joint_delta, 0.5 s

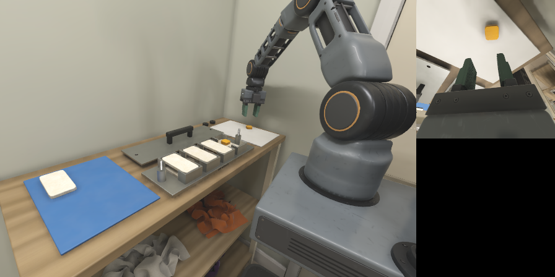R joints 43 35 95 1 50 4, 415 -335 947, 0 1 -100, -74 -67 -1, 41. Torso joints 523. Base. Camera 110 482 1164, 49 -78 -38, -83 -56 7

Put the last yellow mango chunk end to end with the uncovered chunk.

R522558440495496547500 B500500500
